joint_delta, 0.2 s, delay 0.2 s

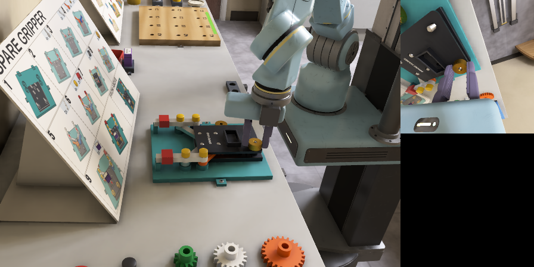R joints -40 30 20 99 -29 62 -29, 359 411 902, 0 0 -100, -97 23 0, 25. Torso joints 416. Camera 583 1030 1337, -14 -82 -55, -99 12 7

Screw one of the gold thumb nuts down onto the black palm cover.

R417504381479577504931490
